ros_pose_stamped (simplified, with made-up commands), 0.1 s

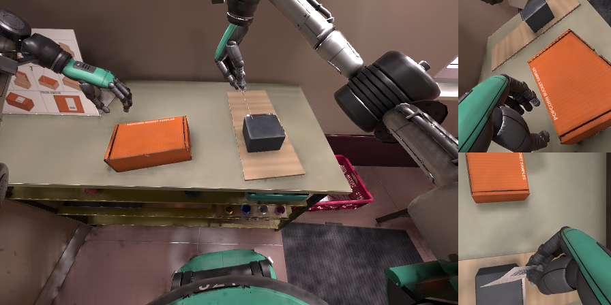R 567 -91 210, -32 -38 -87, 52 69 -49, 0, tips 14 43 123, 20 50 125, 4 52 125, -13 47 122, -28 49 109. L 591 290 135, 0 1 -100, -11 99 1, 40, tips 15 -19 124, 21 -74 126, 4 -74 126, -13 -75 122, -27 -77 109. Base. Head -7 44. Camera 148 -10 438, 60 -9 -79, -12 -99 2
right_pose: {position: {x: 0.5667, y: -0.0906, z: 0.2104}, orientation: {x: -0.311, y: -0.916, z: 0.237, w: 0.094}}
right_gripper: {position: 0.0000}
right_thumb: {thumb_x: 0.0141, thumb_y: 0.0430, thumb_z: 0.1230}
right_index: {index_x: 0.0202, index_y: 0.0502, index_z: 0.1251}
right_middle: {middle_x: 0.0040, middle_y: 0.0518, middle_z: 0.1249}
right_ring: {ring_x: -0.0128, ring_y: 0.0468, ring_z: 0.1217}
right_little: {little_x: -0.0280, little_y: 0.0486, little_z: 0.1087}
left_pose: {position: {x: 0.5909, y: 0.2905, z: 0.1348}, orientation: {x: -0.057, y: 0.998, z: 0.005, w: 0.001}}
left_gripper: {position: 0.0402}
left_thumb: {thumb_x: 0.0147, thumb_y: -0.0190, thumb_z: 0.1244}
left_index: {index_x: 0.0210, index_y: -0.0741, index_z: 0.1256}
left_middle: {middle_x: 0.0038, middle_y: -0.0742, middle_z: 0.1256}
left_ring: {ring_x: -0.0126, ring_y: -0.0746, ring_z: 0.1220}
left_little: {little_x: -0.0273, little_y: -0.0767, little_z: 0.1095}
base: {forward: 0.0000, left: 0.0000, turn_left: 0.000}
head: {pan: -0.121, tilt: 0.759}

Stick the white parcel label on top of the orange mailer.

right_pose: {position: {x: 0.5663, y: -0.0828, z: 0.2100}, orientation: {x: -0.278, y: -0.924, z: 0.245, w: 0.089}}
right_thumb: {thumb_x: 0.0186, thumb_y: 0.0636, thumb_z: 0.1139}
right_index: {index_x: 0.0199, index_y: 0.0353, index_z: 0.1176}
right_middle: {middle_x: 0.0048, middle_y: 0.0425, middle_z: 0.1199}
right_ring: {ring_x: -0.0127, ring_y: 0.0465, ring_z: 0.1221}
right_little: {little_x: -0.0279, little_y: 0.0485, little_z: 0.1087}
left_pose: {position: {x: 0.5909, y: 0.2907, z: 0.1346}, orientation: {x: -0.057, y: 0.998, z: 0.005, w: 0.001}}
left_gripper: {position: 0.0403}
left_thumb: {thumb_x: 0.0145, thumb_y: -0.0189, thumb_z: 0.1246}
left_index: {index_x: 0.0211, index_y: -0.0748, index_z: 0.1257}
left_middle: {middle_x: 0.0038, middle_y: -0.0750, middle_z: 0.1252}
left_ring: {ring_x: -0.0127, ring_y: -0.0745, ring_z: 0.1220}
base: {forward: 0.0001, left: -0.0001, turn_left: 0.000}
